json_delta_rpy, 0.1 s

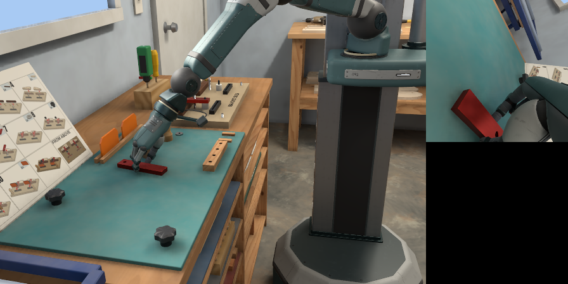R 552 -574 824, -13 -38 -92, 94 -33 0, 16, tips 15 25 124, 16 66 125, 7 44 64. Base. Camera 1424 -148 1284, -89 -24 -39, -25 97 -3

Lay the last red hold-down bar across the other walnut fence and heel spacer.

{"arm": {"position": {"x": 2.8, "y": 2.2, "z": -0.2}, "rotation": {"roll": 2.6, "pitch": -1.0, "yaw": -3.0}, "grip": 0.01}}
